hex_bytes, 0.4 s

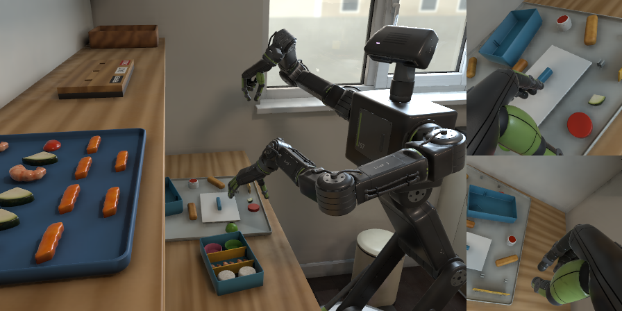R 69 366 1371, 0 100 -1, -99 1 16, 2, tips 15 35 124, 16 59 126, 7 44 74, -10 41 66, -21 39 59. L 57 658 1188, 6 98 17, 95 -1 -30, 96, tips 15 12 123, 21 -106 124, 4 -106 125, -13 -107 122, -28 -104 102. Base. Camera 740, 0 40 92, 100 0 0

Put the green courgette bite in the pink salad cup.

7F27F87FE80580A800FAA80080080080080080080080080080080080080080080080B8047FE8008008000008008008008008008008008008008008008008008008008276F06C1
